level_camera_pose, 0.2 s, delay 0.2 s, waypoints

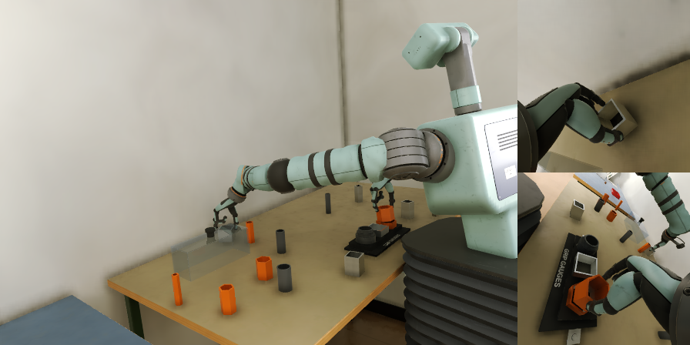R 378 419 1291, 10 99 -10, -95 7 -31, 29, tips 12 11 105, 13 66 105, 5 38 53. L -152 462 1338, 0 100 0, 98 -1 -18, 36, tips 13 -6 104, 13 -74 106, 5 -37 62. Base. Camera 507, -2 20 98, 100 8 0
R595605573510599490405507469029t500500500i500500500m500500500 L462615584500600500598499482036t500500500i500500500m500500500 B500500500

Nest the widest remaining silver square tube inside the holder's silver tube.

R595606573506600494405503469014t501514498i501487498 L462615584500600500598500481038t500501500i500499500
